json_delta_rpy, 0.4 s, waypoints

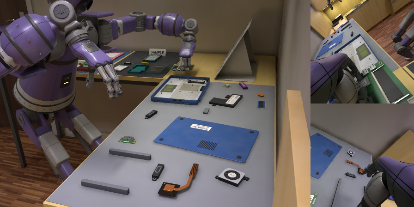R 514 -215 220, 0 0 -100, 100 0 0, 96, tips 15 -12 123, 21 106 124, 4 106 125, -13 107 122. L 322 512 47, 0 0 -100, -33 95 0, 7, tips 18 -31 107, 18 -61 108, 6 -45 63, -10 -44 55. Base. Camera 1133 -760 514, -57 72 -39, 79 60 -5

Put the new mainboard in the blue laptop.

{"right": {"position": {"x": 0.1, "y": -0.3, "z": -0.1}}, "left": {"position": {"x": -0.5, "y": 0.0, "z": 1.2}, "rotation": {"roll": -0.1, "pitch": -0.4, "yaw": 0.0}, "grip": 0.00, "thumb": {"thumb_x": 0.7, "thumb_y": -22.9, "thumb_z": -15.0}, "index": {"index_x": 5.0, "index_y": 22.7, "index_z": -16.2}, "middle": {"middle_x": 0.0, "middle_y": -0.1, "middle_z": 0.0}, "ring": {"ring_x": 0.0, "ring_y": 0.0, "ring_z": -0.1}}, "base": {"forward": 42.5, "left": -65.1, "turn_left": 0.7}}
